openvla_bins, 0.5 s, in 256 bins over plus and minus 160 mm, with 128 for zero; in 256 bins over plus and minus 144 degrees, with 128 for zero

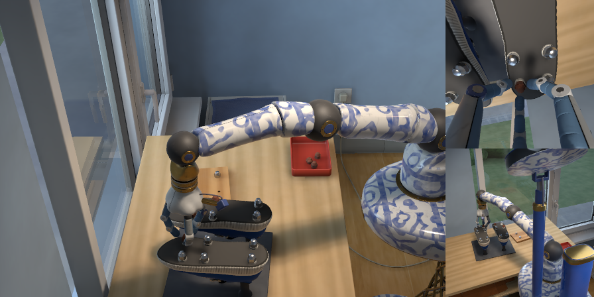R -88 203 1559, -2 81 58, -74 39 -55, 30, tips 0 -23 147, 19 11 146, -20 12 147. Base. Camera 1278, -6 -80 -60

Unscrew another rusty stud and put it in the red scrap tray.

128 133 131 127 172 159 37 128 132 128 125 126 128 131 126 129 128 128 128
